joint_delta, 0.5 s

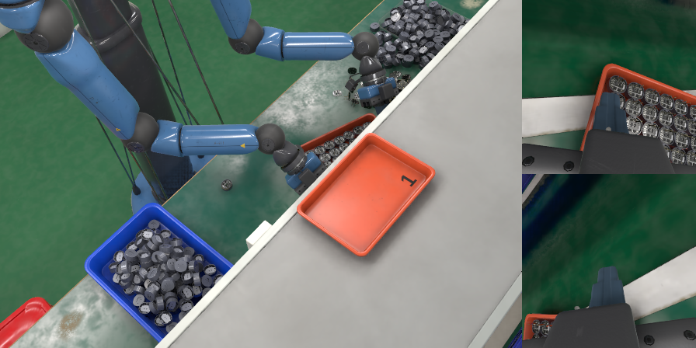R joints -38 9 82 -29 -49 76, 571 68 63, 75 13 -64, -24 -86 -45, 0. L joints 31 4 91 39 -72 -46, 548 339 64, 63 -33 -71, -26 -94 21, 0. Torso joints 677. Camera 1049 -529 1330, -44 35 -83, 74 67 -11

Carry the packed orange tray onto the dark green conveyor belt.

R385475528387374628516 L567498488534435399516
